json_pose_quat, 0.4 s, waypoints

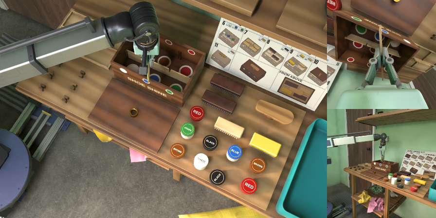R 659 561 181, -1 -1 -100, -90 -43 1, 3. Base. Camera 986 93 1236, -19 31 -93, 88 47 -2
{"arm": {"position": [0.659, 0.561, 0.181], "rotation": [0.004, 0.847, -0.532, -0.001], "gripper": 0.003}, "base": [0.000, 0.000, 0.000]}

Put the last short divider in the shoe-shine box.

{"arm": {"position": [0.709, 0.597, 0.172], "rotation": [0.003, 0.786, -0.618, 0.000], "gripper": 0.000}}
